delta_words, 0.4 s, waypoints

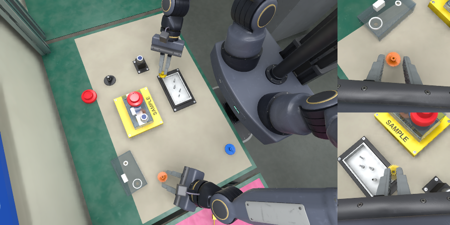R 23 603 362, -13 82 -56, -97 0 22, 10. L 45 628 -38, -60 78 20, 32 0 95, 34. Camera 687, 7 95 30, 100 -7 0

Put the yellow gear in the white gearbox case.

R right 61 down 6 near 68 ccw 6 close 10 L right 0
